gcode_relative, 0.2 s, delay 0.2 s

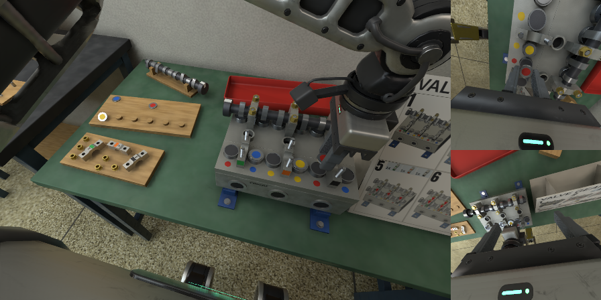R 468 -178 350, 0 0 -100, 0 -100 0, 110. L 359 -107 162, 0 0 -100, 100 0 0, 26. Base. Head 14 53. Camera 111 18 461, 58 15 -80, 25 -97 0

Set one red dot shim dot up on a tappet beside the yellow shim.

T2 G91 G1 X0.4 Y-0.5 Z-9.7 A0.0 B0.0 C0.0 S0.0
